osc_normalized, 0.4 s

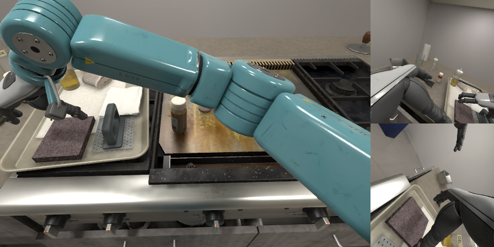R 552 176 114, 36 -4 -93, 18 98 3, 96, tips 15 -18 120, 21 112 121, 4 112 122. L 423 390 234, 46 -72 -52, -85 -53 -2, 96, tips 15 12 123, 21 -106 124, 4 -106 125. Camera 203 -21 377, 69 -18 -70, -25 -97 0

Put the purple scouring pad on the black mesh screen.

[-0.003, 0.029, -0.065, 0.002, -0.001, 0.011, -1.00, 0.000, 0.000, 0.000, 0.000, 0.000, 0.000, 0.000, 0.000, 0.000, 0.000, 0.000, 0.000, 0.000, 0.000, 0.000, -1.00, 0.000, 0.000, 0.000, 0.000, 0.000, 0.000, 0.000, 0.000, 0.000]
